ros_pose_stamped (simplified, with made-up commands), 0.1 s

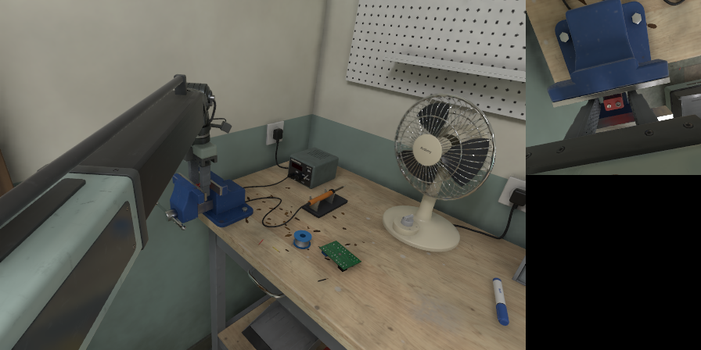R 651 645 98, 0 0 -100, 0 -100 0, 44. Camera 255 -33 550, 61 65 -46, 75 -66 6
pose: {position: {x: 0.6512, y: 0.6450, z: 0.0978}, orientation: {x: -1.000, y: 0.000, z: -0.002, w: 0.001}}
gripper: {position: 0.0443}

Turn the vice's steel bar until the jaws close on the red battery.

pose: {position: {x: 0.6514, y: 0.6452, z: 0.1135}, orientation: {x: -1.000, y: 0.000, z: -0.002, w: 0.002}}
